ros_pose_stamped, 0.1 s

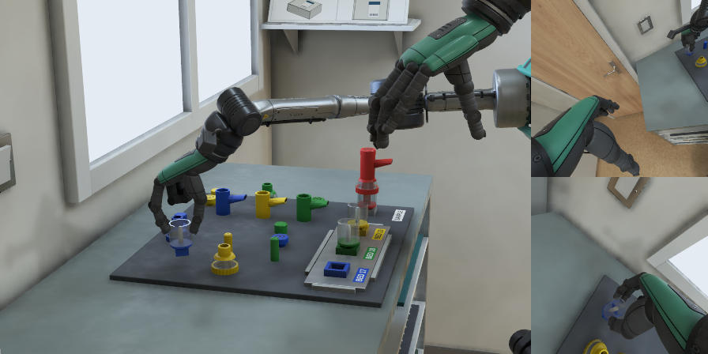R 725 -137 94, 0 -1 -100, 94 -35 0, 31, tips 15 23 124, 24 69 126, 6 69 125, -10 40 62, -21 39 57. L 422 266 335, -1 0 -100, -100 -3 1, 96, tips 15 12 123, 21 -106 124, 4 -106 125, -13 -107 122, -28 -104 102. Base. Camera 678 1174 553, -7 -96 -28, -100 8 -2
right_pose: {position: {x: 0.7253, y: -0.1372, z: 0.0935}, orientation: {x: 0.821, y: 0.571, z: -0.002, w: 0.004}}
right_gripper: {position: 0.0313}
right_thumb: {thumb_x: 0.0149, thumb_y: 0.0227, thumb_z: 0.1240}
right_index: {index_x: 0.0239, index_y: 0.0686, index_z: 0.1257}
right_middle: {middle_x: 0.0061, middle_y: 0.0693, middle_z: 0.1252}
right_ring: {ring_x: -0.0097, ring_y: 0.0401, ring_z: 0.0625}
right_little: {little_x: -0.0207, little_y: 0.0389, little_z: 0.0567}
left_pose: {position: {x: 0.4225, y: 0.2663, z: 0.3355}, orientation: {x: 0.718, y: -0.696, z: -0.003, w: 0.004}}
left_gripper: {position: 0.0960}
left_thumb: {thumb_x: 0.0151, thumb_y: 0.0120, thumb_z: 0.1231}
left_index: {index_x: 0.0211, index_y: -0.1057, index_z: 0.1242}
left_middle: {middle_x: 0.0040, middle_y: -0.1062, middle_z: 0.1253}
left_ring: {ring_x: -0.0125, ring_y: -0.1069, ring_z: 0.1216}
left_little: {little_x: -0.0281, little_y: -0.1044, little_z: 0.1022}
base: {forward: 0.0000, left: 0.0000, turn_left: 0.000}

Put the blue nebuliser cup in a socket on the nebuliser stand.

right_pose: {position: {x: 0.6853, y: -0.1293, z: 0.1211}, orientation: {x: 0.768, y: 0.641, z: -0.002, w: 0.004}}
right_gripper: {position: 0.0162}
right_thumb: {thumb_x: 0.0160, thumb_y: 0.0365, thumb_z: 0.1208}
right_index: {index_x: 0.0228, index_y: 0.0605, index_z: 0.1235}
right_middle: {middle_x: 0.0060, middle_y: 0.0629, middle_z: 0.1234}
right_ring: {ring_x: -0.0097, ring_y: 0.0401, ring_z: 0.0595}
right_little: {little_x: -0.0201, little_y: 0.0399, little_z: 0.0545}
left_pose: {position: {x: 0.4218, y: 0.2653, z: 0.3359}, orientation: {x: 0.718, y: -0.696, z: -0.003, w: 0.003}}
